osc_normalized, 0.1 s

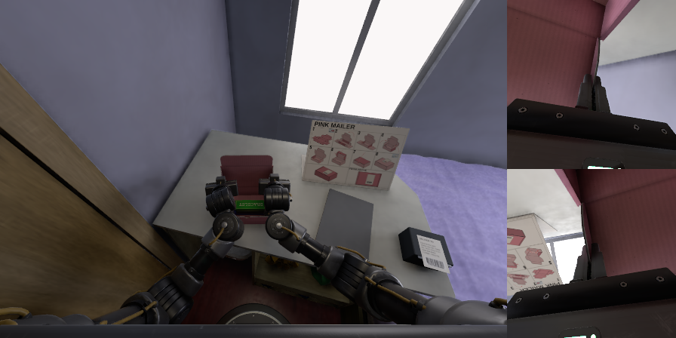R 616 -77 162, 83 -3 -56, 4 100 0, 2. L 604 125 161, 82 13 -56, -16 99 0, 2. Base. Head 0 49. Camera 128 0 779, 66 0 -75, 0 -100 0

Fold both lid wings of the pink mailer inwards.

[-0.018, 0.001, -0.009, 0.004, -0.057, 0.000, 1.00, -0.018, -0.001, -0.006, 0.004, -0.057, -0.003, 1.00, 0.000, 0.000, 0.000, 0.000, 0.000]
